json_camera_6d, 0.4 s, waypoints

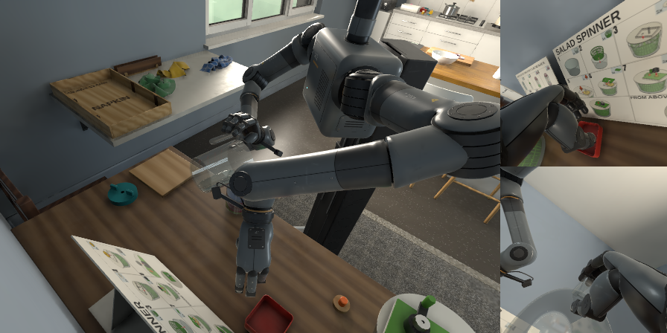R -46 -76 759, -59 49 -64, 9 -75 -65, 39, tips 17 17 124, 26 71 124, 6 72 125, -14 64 121. L -13 238 608, -10 75 66, -2 -66 75, 38, tips 16 -19 124, 26 -74 124, 6 -74 125, -13 -40 66. Base. Camera 747, 10 -75 -65
{"right": {"position": [-0.046, -0.076, 0.759], "rotation": [0.801, 0.444, -0.401, 0.089, -0.751, -0.655], "gripper": 0.039, "thumb": [0.017, 0.017, 0.124], "index": [0.026, 0.071, 0.124], "middle": [0.006, 0.072, 0.125], "ring": [-0.014, 0.064, 0.121]}, "left": {"position": [-0.013, 0.238, 0.608], "rotation": [-0.995, -0.063, -0.075, -0.015, -0.661, 0.750], "gripper": 0.038, "thumb": [0.016, -0.019, 0.124], "index": [0.026, -0.074, 0.124], "middle": [0.006, -0.074, 0.125], "ring": [-0.013, -0.040, 0.066]}, "base": [0.000, 0.000, 0.000]}

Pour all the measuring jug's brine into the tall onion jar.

{"right": {"position": [-0.030, -0.083, 0.769], "rotation": [0.798, 0.466, -0.383, 0.180, -0.790, -0.586], "gripper": 0.024, "thumb": [0.022, 0.057, 0.110], "index": [0.024, 0.048, 0.117], "middle": [0.006, 0.057, 0.120], "ring": [-0.014, 0.064, 0.121]}, "left": {"position": [-0.013, 0.238, 0.608], "rotation": [-0.995, -0.063, -0.075, -0.015, -0.661, 0.750], "gripper": 0.038, "thumb": [0.017, -0.019, 0.124], "index": [0.026, -0.073, 0.124], "middle": [0.006, -0.074, 0.124], "ring": [-0.013, -0.040, 0.066]}, "base": [0.000, 0.000, 0.000]}
